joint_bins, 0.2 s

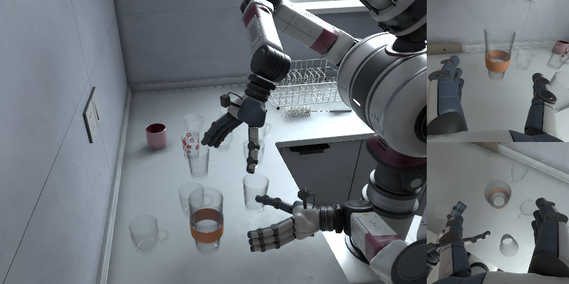R joints 132 17 72 111 85 58 -22, 548 51 277, 46 27 -85, 50 -86 0, 126, tips 0 -76 145, 23 74 147, 0 73 147, -23 74 147. L joints 89 50 46 140 138 -81 -157, 491 137 128, 93 -33 -17, -34 -94 0, 126, tips 0 75 145, 23 -74 147, 0 -74 147, -23 -74 146. Torso joints 165. Camera 679 761 764, -11 -84 -53, -99 14 -2

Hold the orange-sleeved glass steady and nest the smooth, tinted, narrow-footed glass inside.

done
